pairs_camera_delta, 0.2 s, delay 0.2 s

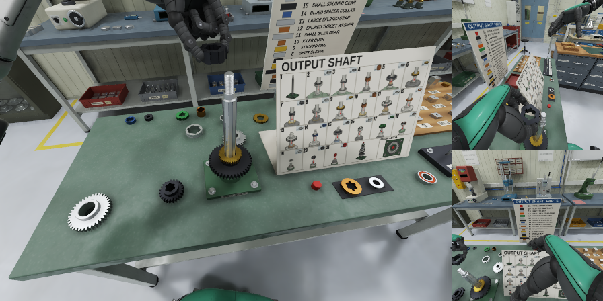R 299 -234 157, -59 48 65, 11 -75 65, 96, tips 15 -12 123, 21 106 124, 4 106 125, -13 107 122, -28 104 102. L -23 -168 283, 41 87 27, -78 48 -40, 23, tips 15 -20 124, 14 -71 125, 6 -45 62, -10 -42 56, -22 -41 51. Base. Camera 431, -3 -66 -75

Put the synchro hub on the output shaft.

R: position x=+0 y=+0 z=+0 thumb thumb_x=+0 thumb_y=+0 thumb_z=+0 | L: position x=+25 y=+33 z=-7 rotation rx=+0.0 ry=+1.1 rz=+1.3 grip=-15 thumb thumb_x=+3 thumb_y=-28 thumb_z=-8 index index_x=+5 index_y=+28 index_z=-10 middle middle_x=+0 middle_y=+1 middle_z=+1 ring ring_x=+0 ring_y=+0 ring_z=+1 little little_x=+1 little_y=+1 little_z=+1 | base forward=+0 left=+0 turn_left=+0.0
